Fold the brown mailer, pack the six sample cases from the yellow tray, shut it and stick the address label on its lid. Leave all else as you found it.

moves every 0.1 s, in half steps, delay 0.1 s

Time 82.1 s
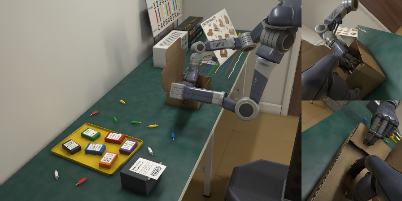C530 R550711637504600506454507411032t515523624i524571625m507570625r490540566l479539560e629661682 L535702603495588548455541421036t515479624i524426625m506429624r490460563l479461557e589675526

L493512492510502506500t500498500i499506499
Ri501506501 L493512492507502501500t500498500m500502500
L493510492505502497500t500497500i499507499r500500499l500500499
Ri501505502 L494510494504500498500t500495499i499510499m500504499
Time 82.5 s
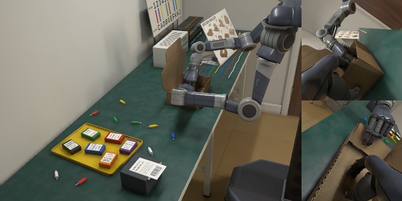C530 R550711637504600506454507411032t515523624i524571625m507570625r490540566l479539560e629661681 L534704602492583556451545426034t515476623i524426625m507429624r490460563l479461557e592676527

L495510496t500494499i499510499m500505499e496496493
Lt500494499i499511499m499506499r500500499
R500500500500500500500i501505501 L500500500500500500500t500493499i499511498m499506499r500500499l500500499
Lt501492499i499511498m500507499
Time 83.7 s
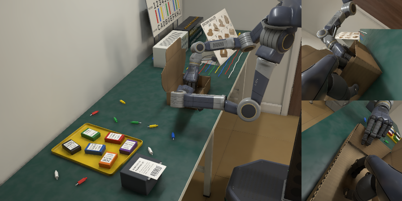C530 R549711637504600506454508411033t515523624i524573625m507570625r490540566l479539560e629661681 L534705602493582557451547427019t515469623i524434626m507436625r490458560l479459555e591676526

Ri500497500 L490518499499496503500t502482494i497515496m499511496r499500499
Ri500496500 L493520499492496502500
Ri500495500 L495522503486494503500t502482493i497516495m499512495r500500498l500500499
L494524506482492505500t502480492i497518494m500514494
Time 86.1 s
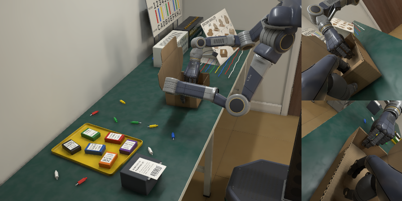C530 R550702638505599510455511411031t515523624i524570625m506570625r490540566l479539560e628658683 L533704602508595530461531413004t513465623i521446624m506445624r490456556l478459551e580670527

R515430524487500505500e519492522
R522472545476500511500e552522515
R525502557471500514500e570538507
R525512562469500515500e569538497
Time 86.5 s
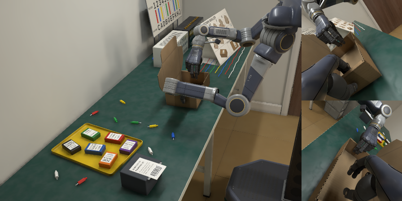C530 R554688643500600500455500411031t515523624i524570625m506570625r490540566l479539560e633657688 L533704601508595530462531413004t513465623i521446624m506445624r490456555l478459551e580670527

R525520559469500515500e560534490
R525530557471500514500
R518546545480500509500t501490502 Lt507464482i498518493m498516492
R511562528492500502500t501481504
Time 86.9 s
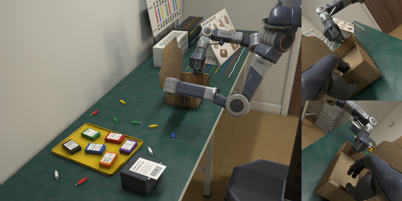C530 R558692654487596477457473414016t514539621i524570625m506570625r490540566l479539560e647665686 L533704602508595530461531413004t513464623i521445624m506445624r489455557l478459551e580670527

R506564515t499473506 Li496520491m497517490
R504568507t496464508
R503566501t495454511
R503560496t494446513
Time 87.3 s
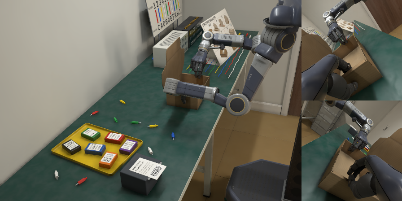C530 R559698657484594471457467416000t520555611i524570625m506570625r490540566l479539560e649667684 L533705602509595529462531413004t515463623i524445626m509445625r490456557l478459551e580670527

Rt493438514
Rt493436513
Rt493440514i500499500
Rt494465517i500495500m500495500 Lt506470486i497518491m497516490
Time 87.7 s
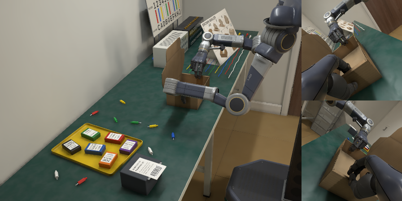C530 R559698658484594471457467416000t520557609i524570625m506570625r490540566l479539560e649667683 L533705602510595529462531413004t514463623i523445626m508445625r490455557l478459551e579670527

Rt495471516 Lt505474489i497517493m497514492
Rt495473516i500495500m500495500 Lt505476490i498515493m498513492
Rt495472516i500495500m500495500 Lt505478491i498514494m500512493
Rt495471517i500494500m500495500 Lt505479491i498513494m500511493
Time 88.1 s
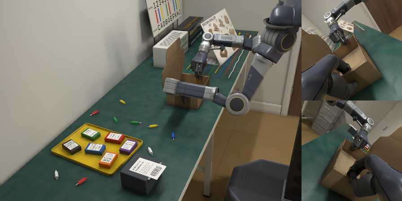C530 R560699659484594471457467416000t520561607i524566626m506565625r490540566l479539560e649668683 L534705602510595529462531413004t514464624i523445626m505445625r490456557l478459551e579670527

Rt494472517i499493499m500495500 Lt505479492m501510494
Ri499491499m500500499 Lt505480492
Rt494472517i499490499m500501500 Lt505481493i498512495
Rt495473517m500501500 Lm499509495
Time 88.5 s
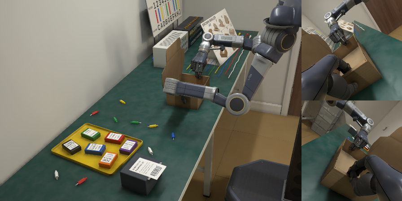C530 R560699659484594471457466416000t520563608i525566627m507561626r490540566l479539560e649668683 L534705602510595529462531413005t514465624i523445626m507445625r490456556l478459551e579670527

R498548488t495473516i498486498
Rt495474516i498484498
Rt495475515i497483497
Lt505482494
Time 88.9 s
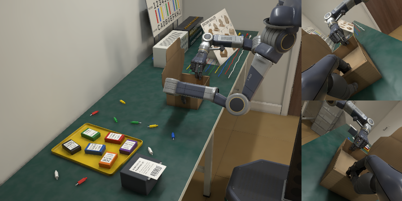C530 R559699658484594471457467416000t519565610i527568629m507563626r490540566l479539560e649668683 L534705602510595529462531413005t514465624i523445626m507445625r490456556l478459551e579670527

Rt496477513
Rt497476512i496483496m500497499
Rt498482510i495480495m500493498r500501498l500501498
Rt499487507i494478493m500489496r500500497l500500497
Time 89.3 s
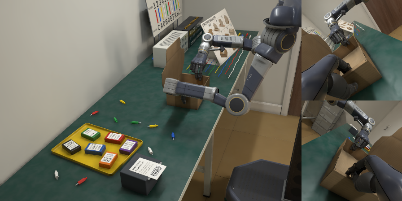C530 R559700657484595471458467416000t517567612i527564628m506563626r490540566l479539560e649668683 L534705602510595529462531413005t514464624i523445626m507444625r490456557l478459551e579670527

Rt499489506i494481493m500489496r500500497l501500497
Rt498489506i495483493r500500497l501500497
Rt498488507i496486494r500500497
Ri496489495r500500497l500500498
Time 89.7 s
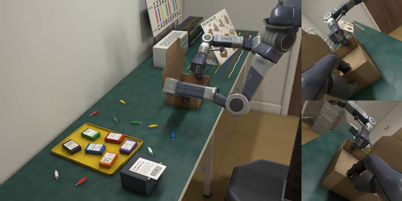C530 R559700657485595472457468415000t517568611i527553626m506560625r490540562l479539556e649668683 L534705602510595529462531413005t514464624i523445626m507444625r490456557l478459551e579670527

Rr500500497l500500498
R502534499l500500498 L497498495
R502526499t498488508i495490497r500501498l500501498 L497492495
R503512501l500501498 L497478495
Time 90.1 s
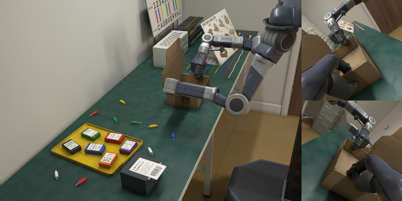C530 R559701657485595472457468415000t518568611i527551624m506558625r491540559l479539554e649668683 L534705602510595529462531413005t514465624i523445626m507444625r490456557l478459551e579670527

R502498499r499501498 L497466495
R502480499t499491506i494489496r499501499l500501499 L497456495
R504464498t499493504m500494497e499488514 L501452493e487486489
R504468500r500502499l500501499 L502462495
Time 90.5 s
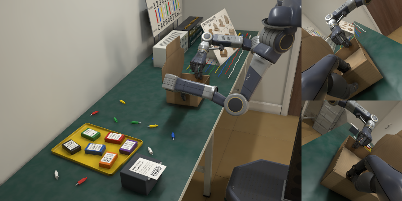C530 R559698657486595473457470415000t517565614i527551625m506556624r490541557l479541552e649668683 L533699602511595528463530412005t515464624i523445626m507444625r490456556l478459551e578669526

Ri494488496m500494497 L503482496
hold
R501500502i495487495
hold
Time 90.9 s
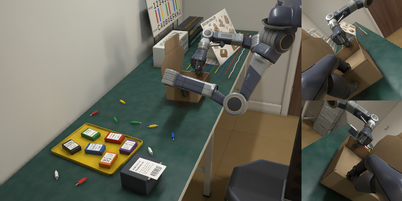C530 R559694657486595473457470415000t516564614i525553626m506555624r490543556l478542551e649666685 L533694601511595528463530412005t515464624i523444626m507444625r490456556l478459551e577668525

B501503499
B503511496
B506521492
Rt500496503 B509531488
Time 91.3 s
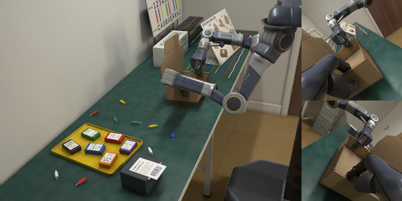C530 R559694656486595473457469415000t517564614i526552626m506555624r490543556l478542551e648666684 L533694601512595527463530412005t515464624i523444626m507444625r490456556l478459551e575668524

B511541484
B513549481
Rm500494497 B515554479
B517559478
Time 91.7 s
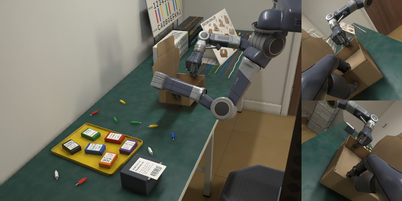C530 R550694647485595473453469417000t517564614i526552626m506555624r490543556l478542551e641666671 L521694593513595527459530414005t515464624i523444626m507444625r490456556l478459551e561668515

L501496497 B518562476
Ri494487495 B518563476
B518562476
B517559477
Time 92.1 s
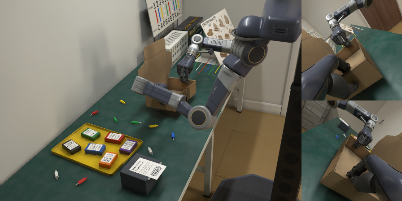C530 R535694634483595475447469421000t516564614i526552626m506555624r490543556l478542551e628666651 L503694583515595526453530417005t515464624i523444626m507444625r490456556l478459551e537668502

B516555479
B514549481
B511541484
B509532487
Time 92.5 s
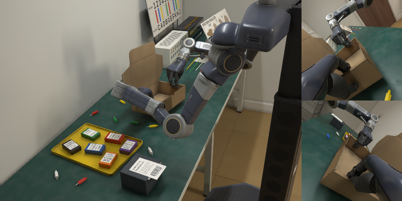C530 R521694623482595476442470425000t516563615i525552626m505555624r490543556l478542551e615666634 L485694574517595525447530421005t515464624i523444626m507444625r490456556l478459551e514668491

B506523491
B503513495
hold
hold
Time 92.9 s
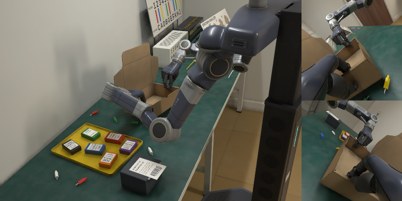C530 R515694619481595477440470426000t516563615i525552626m505555624r490543556l478542551e609666627 L478694570518595525445530422005t515464624i523444626m507444625r490456556l478459551e504668487

hold
Lt503483494i497514494m498510494
hold
hold
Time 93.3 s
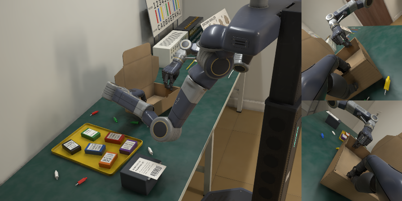C530 R516694619481595476440469426000t516563615i525552626m505555624r490543556l478542551e609666627 L479694571517595524445530422005t515464624i523444626m507444625r490456556l478459551e504668487

hold
hold
R509500513500500500500 L509500513
R518502530 L515502529
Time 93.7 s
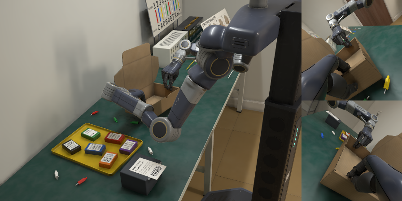C530 R515694619481595476440470426000t516563615i525552626m505555624r490543556l478542551e609666627 L478694571518595525445530422005t514464624i522444626m506444625r490456556l478459551e504668487

R524504545500502500500 L520502544502502499500
R529508554 L523502554
R530514559500502500500 L526510560503502500500
R529522554500504500500 L525518555503504500500
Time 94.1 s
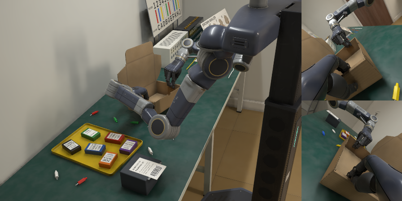C530 R520695628480595476439469427000t516563615i525552626m505555624r490543556l478542551e611665628 L482695580518595524444530423005t514464624i522445626m506444625r490456556l478459551e503668492

R520534535 L516532536
R509544516 L508540515
R504542505 L503538503
R504548505e498500501 L503530503499500498500i499512495
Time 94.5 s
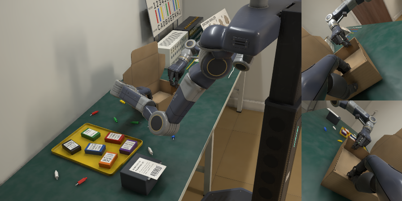C530 R524700635478595476438467428000t516565613i526553626m505556624r490543556l478542551e612665629 L486702588517595525443531424005t514465624i522445625m506445625r490457555l478459551e503668496

R505548509e498500501 L502518506
L502510506
hold
R505544506
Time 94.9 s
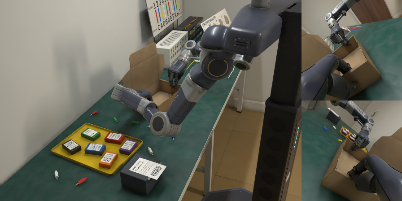C530 R524700635477594476439467428000t516568612i526554627m505557624r490543556l478542551e612664629 L486705588517595527443531424005t514465624i523445625m506445625r490457555l478459551e504669497

R505540506t500491506 Lt503486495i498510496m500507496
R503526500t500483508i497493497m500497498r500499502l500499501 L501508504t501495499i499503499m500502499
R500510497t500472511i499504499m501506500r500499504l501498506 L501506504t500501500i500499500m500499500
R500500497t499460511i498510498m501512501r500499506l501498505 Lt500502500i500498500m500498500
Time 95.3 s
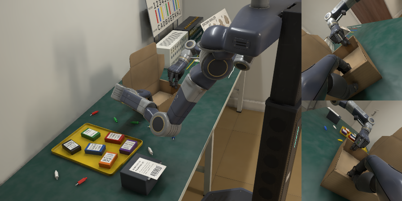C530 R524700635479595477438468428000t516566613i526554627m505557624r490542557l478541551e612664629 L486705588517595526443531424007t514466624i523445626m506444625r490457555l478459551e504669497

R502488499t500459512i498515499m501513502r500499504 L501504502t500503500i500497500m500497500
R503462500t500462512m501511502l500500502 L503502500t500503500i500496500m500496500
R505442503499502498500t500461511i500514502r500500502l500500502 Lt500511499i500486500m500487500r500502505l500500503
R509440513493512498500t499467506r500500502 L503500500t501518500i501479500m500484500l500501503
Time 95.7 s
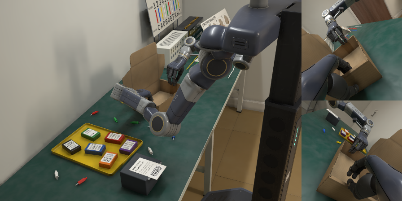C530 R523694635480595477438469428014t516540621i524568626m506569625r490541562l479539557e612664630 L486704589518595526443531424015t514470624i523440626m506440625r490457556l478459551e504669497

R513444521485520498500t499482502r500500502l500500502 L503496500t501524500i500477500m500476500r500501507l501502506
R513458523482526497500t500499500r500500502l500500502e518498503 L504480499t500522500i500476499m500475500r500501506e489492496
R514472525482530497500t500507500e521502497 L505460496t500514500i500484500l500500503
R517478525480530496500 L505440493i500492500r500500503l500500502
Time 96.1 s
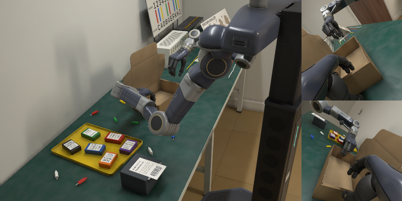C530 R526683640477593470426463443037t515518625i524570626m506570625r490541565l478539559e615663631 L486702589518595525443531424070t515496625i523412625m506411625r490459564l478461557e503668497

R515480526479530497500t500504500r500499501 L501428489497498500500m500498500r500500502
R514480528480530496500 L482440468491492502500l501500501
R515480526480530496500 L460462445488484505500l501500501
R515480526482530497500 L446484430485478508500
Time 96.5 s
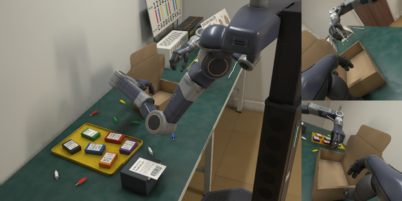C530 R529679646472588462415459468031t515523625i524570626m506570625r490540566l478539559e619665629 L483688584515596522446526420078t515500625i523407626m506407625r490459566l478461559e500666494

R512478526482530497500 L440500425483476507500e495490461
R510478526482530497500 L438508424484480506500e494488463
R504480526480530496500 L438510424487484506500e495488467
R497478524480530496500 L438512424490488506500
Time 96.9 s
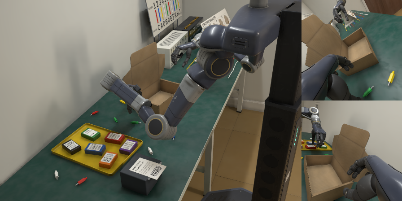C530 R531674652464583457410458495031t515523625i524570626m506570625r490540566l478539559e622667626 L469689567507599512459514410078t515500625i523407626m506407625r490459566l479461559e500664485

R493476522482530497500 L437512425493492504500
R490476522482530497500 L437512425494494502500
R487476522480530496500e504498502 L438512424494494502500
R489476521480530496500e505498503 L438512424494494502500
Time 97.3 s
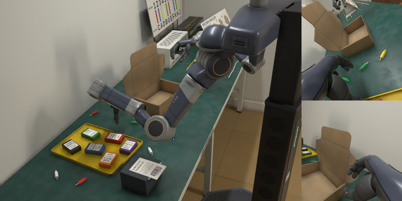C530 R528668658455576454411462525031t515523625i524570626m506570625r490540566l478539559e624667625 L453692548504600507465508407078t515500625i523407626m506407625r490459566l479461559e498661479

R490476522482530497500 L438512424494492502500
R490476522482530497500 L438512424494492505500
R489474521482530497500 L440512425494494505500e478468484
R489474521482530497500 L445512431494494502500e475466487
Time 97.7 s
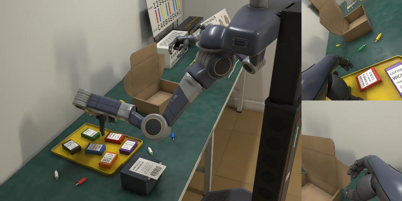C530 R525663662447571454418469547031t515523625i524570626m506570625r490540566l478539559e624668625 L440695534501600503470504405078t515500625i523407626m506407625r490459566l479461559e496657476

R489476521482528497500 L450510437496494501500
R490480519482526497500 L461508452497496503500
R492482515485524498500 L472504466497498503500
R495486512490518498500 L486502481
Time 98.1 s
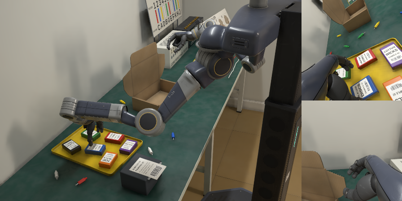C530 R522658667439566456429479567031t515523625i524570626m506570625r490540566l478539559e623667625 L430697521500600501473501404078t515500625i523407626m506407625r490459566l479461559e491651474

R497490508494512500500
R500494503497506500500
hold
hold
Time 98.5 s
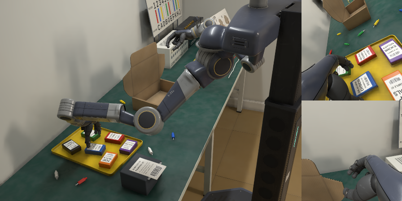C530 R521656669436565458434482573031t515523625i524570626m506570625r490540566l478539559e623667626 L428697520500600500473500404078t515500625i523407626m506407625r490459566l479461559e490650474

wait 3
R503500497
L503496497
R504500499
hold
hold
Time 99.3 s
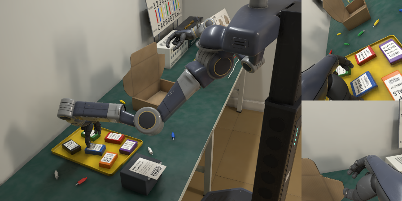C530 R522656669436565458434482573031t515523625i524570626m506570625r490540566l478539559e623667626 L428697520500600500473500404078t515500625i523407626m506407625r490459566l479461559e490650474

L501518502500498500500t500497500i500503500m500505500
L501538502t500496500i500504500
L502550499t500496500i500504500m500505500
R502498499 L503550497t500496500i500504500m500505500
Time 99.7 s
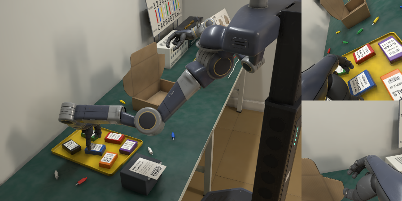C530 R522656669436565458434482573031t515523625i524570626m506570625r490540566l478539559e623667626 L428702520500600500474500403071t515497625i523410626m506411625r490459566l479461559e491651475

L502540499t500496500i500504500m500505500
L503528500t500496500i500504500m500505500
L503514500t500496500i500504500m500505500
Lt500496500i500504500m500505500
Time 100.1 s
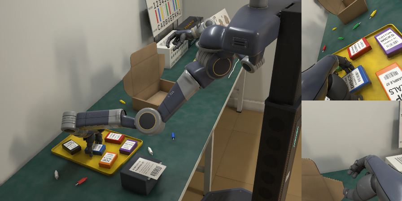C530 R522656669436565458434482573031t515523625i524570626m506570625r490540566l478539559e623667626 L429711520500600500474500403062t515493625i523415626m506417625r490459566l479461559e491652477

L502498499t500496500i500504500m500505500
Lt500496500i500505500m500505500
Lt500496500i500505500m500505500
Lt500496500i500505500m500505500
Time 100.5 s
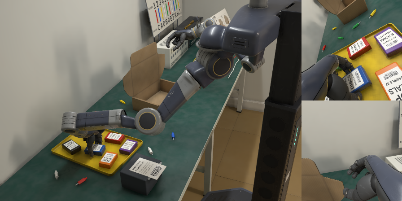C530 R522656668436565458434482573031t515523625i524570626m506570625r490540566l478539559e623667626 L428711520500600500474500403051t515488625i523421626m506423625r490459566l479461559e491653477

Lt500501500i500505500m500500501
Lt500501500i500505500m500499500
Lt500499500i500501500m500501500
Lt500490499i500503499m500505498r500500499l500500499
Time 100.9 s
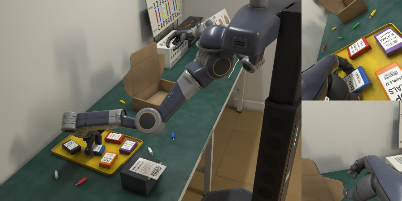C530 R522656669436565458434482573031t515523625i524570626m506570625r490540566l478539559e623667626 L428711520500600500474500403049t515489625i523426626m506424626r490459566l479461559e491652477

L503494500t501482498i500506499m500508498r500500497l500500497
L503474500t501478496i499510498m500510497
L504450502500498500500r500500497l501500497
L516434515500494500500t502479496i499511498m499512497r500500497l501499498e510500478
